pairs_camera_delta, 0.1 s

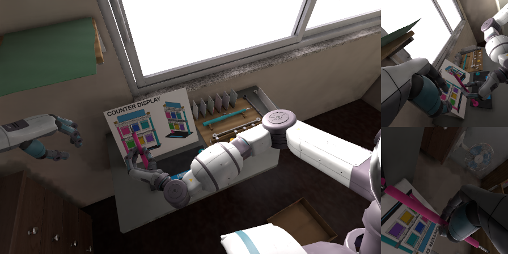R -206 102 794, -23 -74 63, -97 21 -10, 9, tips 21 44 152, 29 74 154, 5 74 155. L -351 61 552, 17 48 86, -54 78 -33, 24, tips 22 -35 154, 30 -80 155, 6 -80 154. Base. Camera 865, -5 -64 -77

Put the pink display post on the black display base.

R: position x=+0 y=+3 z=+4 rotation rx=+1.1 ry=+0.6 rz=-0.6 grip=-9 thumb thumb_x=+1 thumb_y=+26 thumb_z=-10 index index_x=+0 index_y=-18 index_z=-7 middle middle_x=+1 middle_y=-10 middle_z=-4 | L: position x=+0 y=+0 z=+0 grip=+1 thumb thumb_x=+0 thumb_y=+0 thumb_z=+0 index index_x=+0 index_y=+0 index_z=+0 middle middle_x=+0 middle_y=+0 middle_z=+0 | base forward=+0 left=+0 turn_left=+0.0
